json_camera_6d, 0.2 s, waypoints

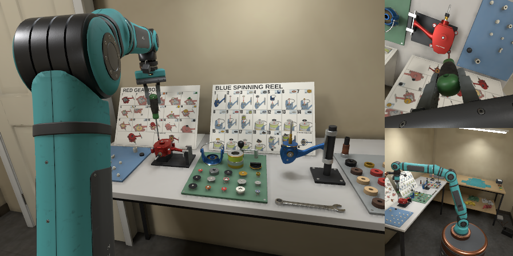R -154 -108 927, 8 94 33, -96 16 -24, 31. Base. Camera 430, -7 -94 -33
{"arm": {"position": [-0.154, -0.108, 0.927], "rotation": [0.277, 0.299, -0.913, -0.958, 0.161, -0.238], "gripper": 0.031}, "base": [0.000, 0.000, 0.000]}

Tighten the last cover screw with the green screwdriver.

{"arm": {"position": [-0.156, -0.107, 0.926], "rotation": [-0.347, 0.335, -0.876, -0.935, -0.047, 0.352], "gripper": 0.000}, "base": [0.000, 0.000, 0.000]}
